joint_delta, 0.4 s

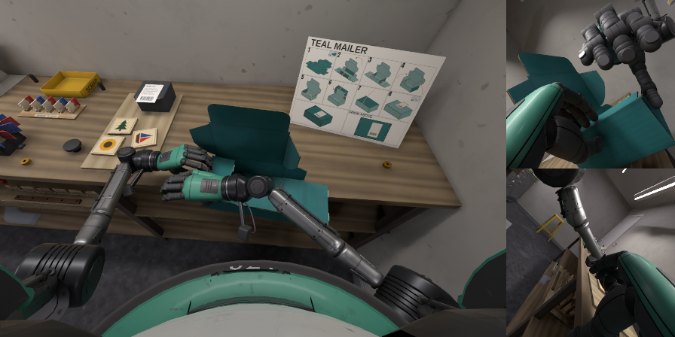R joints 9 13 -47 101 71 -42 -69, 315 174 947, 18 58 -79, -5 81 59, 88, tips 15 -5 124, 21 98 125, 4 99 125, -13 100 122, -27 98 105. L joints 19 19 -5 59 108 -98 -103, 413 135 929, -4 -80 -60, 4 60 -80, 21, tips 15 -28 124, 21 -65 125, 4 -63 124, -13 -66 122, -27 -67 110. Torso joints 390. Base. Head -1 55. Camera 77 -2 1437, 57 -1 -82, -2 -100 0

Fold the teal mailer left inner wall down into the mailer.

R508497502488514498489501t498499500i500501500m500500500r500499500l500500500 L503500497489494502498496t500500500i500500500m501507498r500500500l500500500 B500500500
